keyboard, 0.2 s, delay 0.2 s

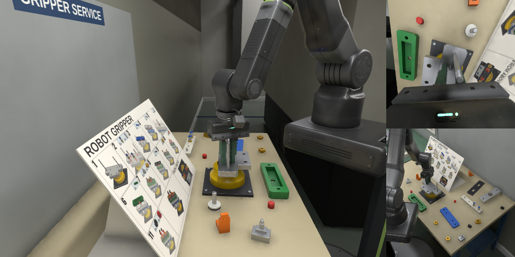R 93 318 650, 0 100 0, -97 0 -24, 17. Base. Camera 1201, -1 32 95, 100 3 0

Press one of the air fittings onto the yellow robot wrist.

> r8
